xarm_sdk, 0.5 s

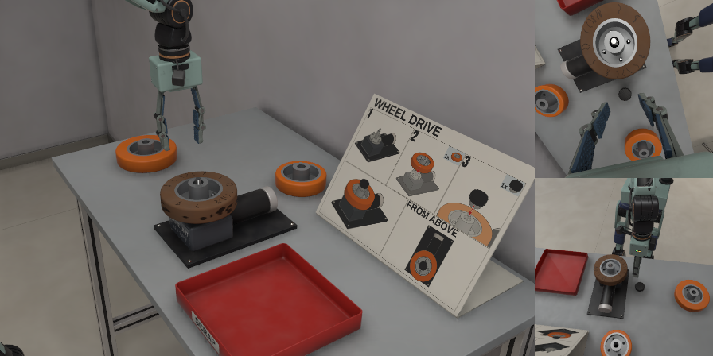R 566 105 187, 1 0 -100, -100 -5 -1, 64. Base. Camera 236 -1091 779, 36 79 -49, 91 -41 0
arm.set_servo_cartesian([565.9, 105.2, 186.6, -179.3, 0.1, -86.9])
arm.set_gripper_position(395)
base.move(0.0, 0.0, 0.0)

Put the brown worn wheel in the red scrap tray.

arm.set_servo_cartesian([558.7, -3.2, 188.8, -179.5, 0.2, -86.9])
